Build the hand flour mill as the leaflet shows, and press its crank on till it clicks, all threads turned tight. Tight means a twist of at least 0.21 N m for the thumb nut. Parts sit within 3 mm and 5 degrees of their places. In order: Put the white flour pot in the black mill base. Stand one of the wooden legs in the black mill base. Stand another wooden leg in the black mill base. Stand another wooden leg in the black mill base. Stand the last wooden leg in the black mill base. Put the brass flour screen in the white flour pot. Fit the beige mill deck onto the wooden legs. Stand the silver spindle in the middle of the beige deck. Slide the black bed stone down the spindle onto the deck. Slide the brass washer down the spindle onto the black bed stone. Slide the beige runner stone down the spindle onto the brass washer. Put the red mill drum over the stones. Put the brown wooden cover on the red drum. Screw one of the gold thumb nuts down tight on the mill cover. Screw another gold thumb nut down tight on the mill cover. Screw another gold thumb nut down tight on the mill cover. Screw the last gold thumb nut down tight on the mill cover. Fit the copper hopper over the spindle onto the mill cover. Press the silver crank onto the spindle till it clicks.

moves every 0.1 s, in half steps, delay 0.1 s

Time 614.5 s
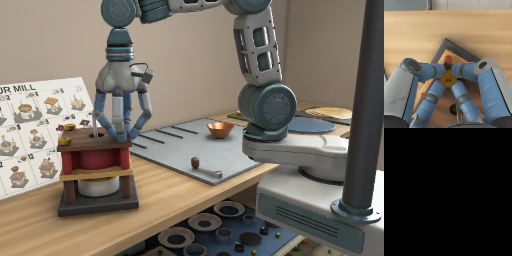C515 R458554442500600500401500513021t500481657i520500657m500521657r480500657e527478458

R498500500500622500500
R498500500500622500500
R498500500500622500500
R498500500500620500500
R498500500502620500500
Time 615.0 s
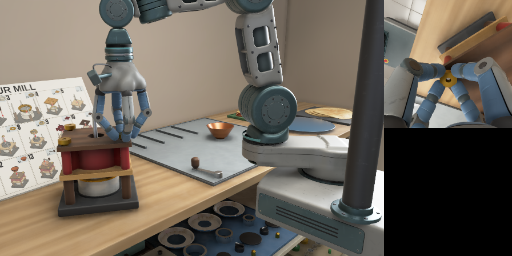C515 R457554442500600500469500595021t500481657i520500657m500521657r480500657e527478454

R498500500502622500500
R498500502500622502500
R498502502500622502500t500507496i486500493m500487493r514500493
R498502502500622500500t500503499i495500498m500495498r505500498
R498500502500604498500t500499500i501500500m500501500r499500500
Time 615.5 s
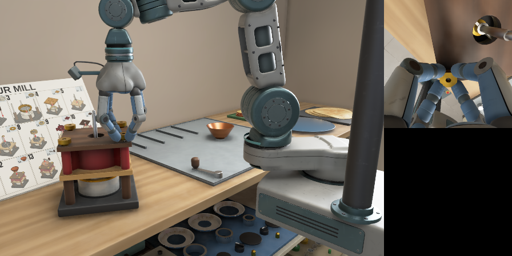C515 R457555442500600500572501569021t500481657i520500657m500521657r480500657e528477448

R500500500500522500500t500497500i503500500m500503500r497500500
R500502500502432500500t500495500i505500500m500505500r495500500
R500502502502386500500t500493500i506500500m500505500r495500500
R500500500500378500500t500495500i504500500r495500500
R502498500498378500500i502500500m500501500r498500500
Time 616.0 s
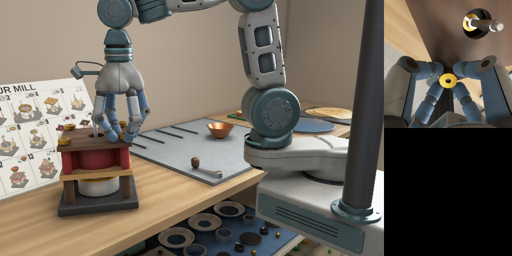C515 R457555442500600500570500572032t500476657i525500657m500526657r475500658e528478448

R502498500500378500500m500499500
R500500500500378500500
R500500500500380500500
R500500502500380500500
R500500502500378500500
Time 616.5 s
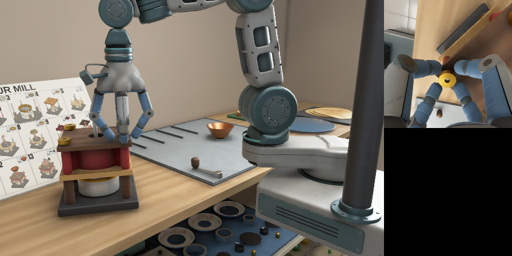C515 R457555442500600500465500594035t500473657i527500657m500527658r473500658e528478453

R500500500500378498500
R502500500500380498500
R502500500500380500500
R500500500498378500500
R500500500500378500500
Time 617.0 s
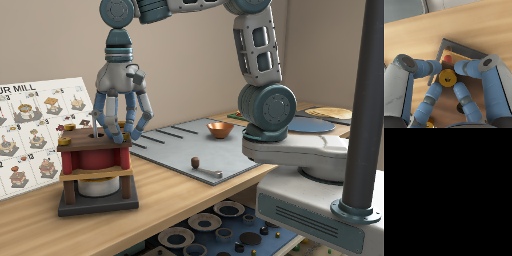C515 R457555442500600500400500509035t500473657i527500657m500527658r473500658e527478458

R500500500500380500500
R500498500500380500500
R500498500500378500500
R500500500500378500500
R500500500500380500500
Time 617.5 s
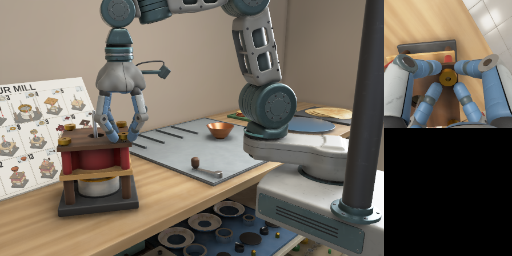C515 R457554442500600500449500414035t500473657i527500657m500527658r473500658e526479462

R500500500500380500500
R502500500500380500500
R500500500500378500500
R500500500500378500500t500504500i496500500m500495500r505500500
R500500500500378500500
